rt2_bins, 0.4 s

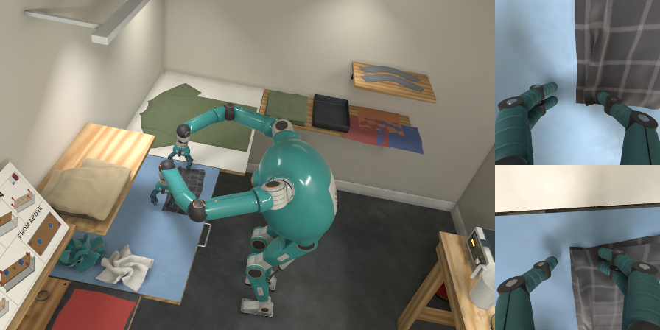R 582 -139 826, 5 0 -100, -100 0 -5, 60, tips 0 -39 145, 12 38 146, -12 38 146. L 583 150 827, 6 0 -100, -100 1 -6, 60, tips 0 39 145, 12 -38 147, -12 -38 147. Base. Camera 168 1560 2351, 3 -77 -64, -98 -14 13

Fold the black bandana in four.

0 130 128 129 127 129 128 134 128 128 128 128 128 128 128 128 128 131 128 128 128 128 128 134 128 128 128 128 128 128 128 128 128 128 128 128
